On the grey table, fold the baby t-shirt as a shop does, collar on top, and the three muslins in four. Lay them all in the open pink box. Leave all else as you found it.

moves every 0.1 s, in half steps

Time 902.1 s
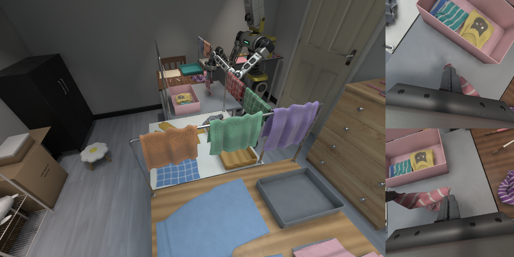C539 R525647654444582488480500598002e591655695 L523651611466591478446500584001e586634577

R471472487498500508500 L491462478490520515500
R471470487498500508500 L490462479492520516500e501484462
R470468489498500508500 L489462481493520514500
R468466488498500508500 L491460482495520515500
R468468488498500508500 L490460484494520517500
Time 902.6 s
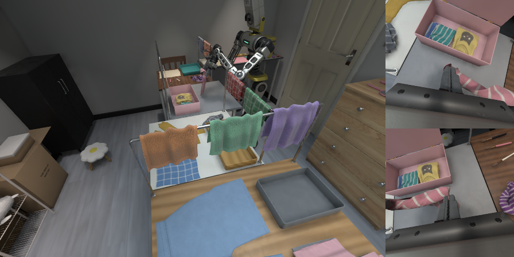C539 R517639650438577487480500598002e584651691 L520640605448583480464500593001e587631567

R471470487499500506500 L490462484494518517500
R474472489500500504500 L491468487495516513500
R478474491500500504500 L492472489498512513500
R481480493500500504500 L493476492499510511500
R485484495498500504500 L495482493498508508500
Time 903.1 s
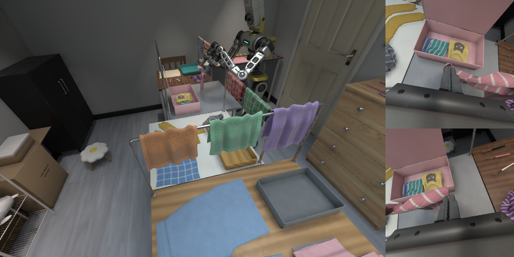C539 R510631647434574487480500598002e577646688 L518632602435575485477500597001e589628560

R491490495 L496488496498506504500
R495494497 L496492498499502502500
L498496499
hold
hold
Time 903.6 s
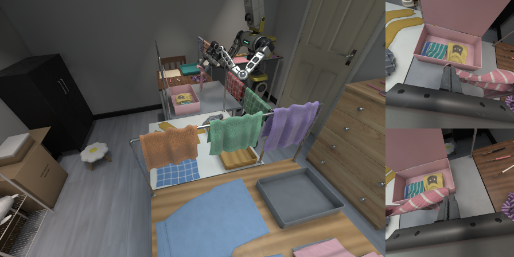C539 R508630647434574486480500598002e576645687 L517630601433573486480500598001e590628559

hold
hold
hold
hold
hold
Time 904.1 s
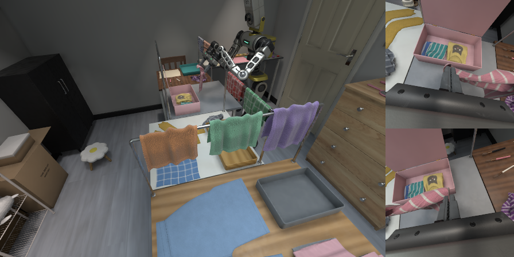C539 R508630647434573486480500598002e576645687 L517630601433573486480500598001e590628559

hold
hold
hold
hold
hold
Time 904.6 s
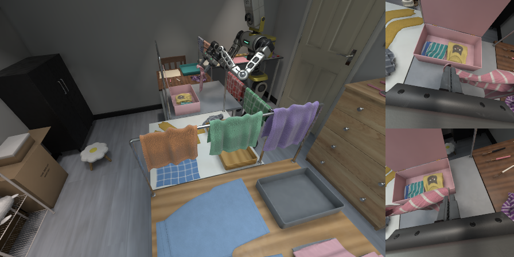C539 R508630647434574486480500598002e576645687 L517630601433573486480500598001e590628559

hold
hold
hold
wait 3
L500500500500502500500
Le505522521
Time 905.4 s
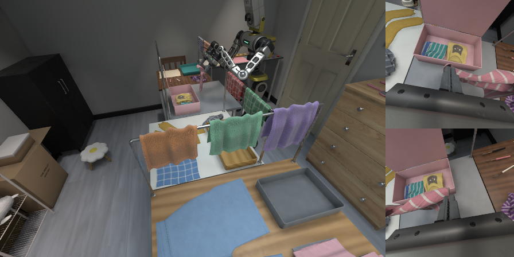C539 R508630647434573486480500598002e576645687 L517630601433573486480500598001e590628559

Le511544546
Le513550558
Le513546563
Le514540565
Le514534565
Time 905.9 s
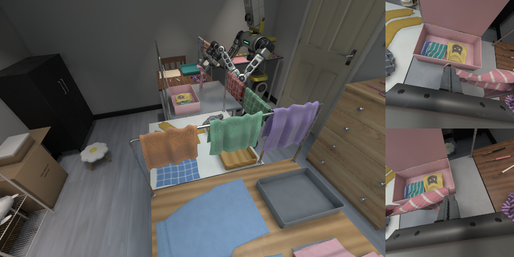C539 R508630647434573486480500598002e576646687 L517630601433574487481500598001e593640574

Le510520543
hold
hold
hold
hold
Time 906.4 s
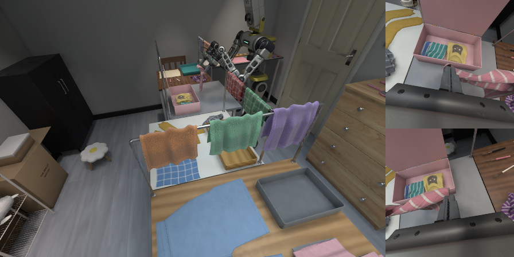C539 R508630647434573486480500598002e576646687 L517630601433573487480500598001e594642580

hold
hold
R498502499501500503500
R496504500
R493506501 L501502498
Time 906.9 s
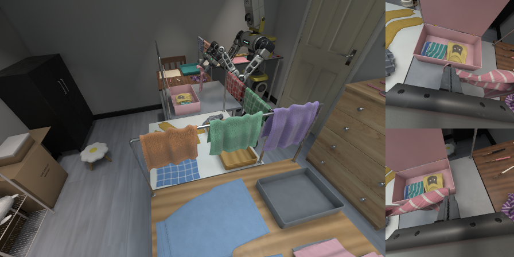C539 R508630646433573486480500598002e576646687 L517630601433573487480500598001e594642580

R488510501499502502500
R485516499500502504500 L499504497
R482520500499500506500 L499506497499498502500
R482522500499500506500 L501508498
R479526501499500506500 L501510498
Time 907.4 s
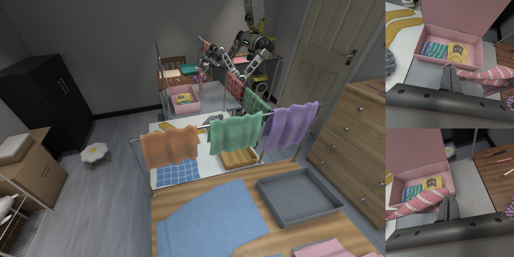C539 R504635646430570486480500598002e578648690 L517631601433573486480500598001e595643579

R480530499499500506500 L502512496
R482534500500500504500 L502514496
R486538502500500504500 L502516496
R491542504 L502520496
R496546507 L504524497501500498500
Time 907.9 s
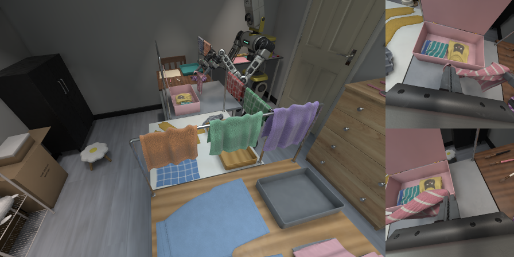C539 R500645646427567485480500598002e583651693 L518635600433573486480500598001e598645579

R503548508 L507526499
R509548509 L516528499500498496500
R515546510502502501500 L524530501499498493500
R520538510 L528528503500500491500
R523528512501502498500 L530524502500500491500
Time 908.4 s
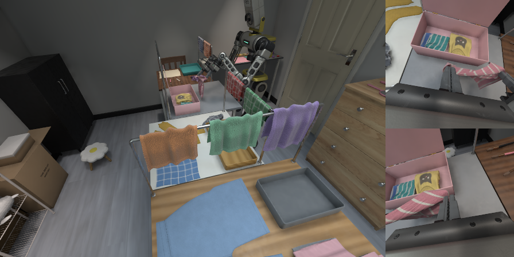C539 R503657647427567485479500598002e590655697 L522643601436576487480500598001e603648579

R531520514502502496500 L535522502500498491500
R537516514504502493500 L541520503500498491500
R544512515505502489500 L545516505500500491500
R547512517504502488500e519506512 L546516506500500491500
R550512516504502488500e521506513 L547518504501498489500
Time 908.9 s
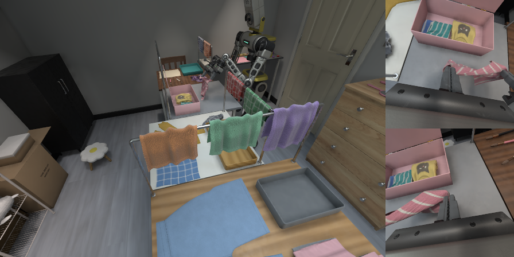C539 R514661650432572485479500598002e597657700 L533649604442581489480500598001e610652579

R548512515505502487500 L547518504501498489500
R546514515505502487500 L546518506500500491500
R545514514504502488500 L546518506500500491500
R545516514504502488500 L546518506500498491500
R541516512504502488500 L543516504500498491500
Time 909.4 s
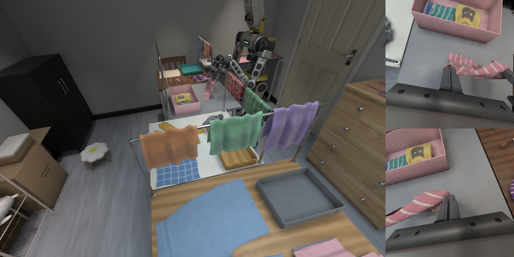C539 R528665653441580487479500598002e605659702 L546654606449586490480499598001e618655580

R525510508504502493500 L527510500
R508502506
hold
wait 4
R496502504 L499500497
R494502504 L495500497
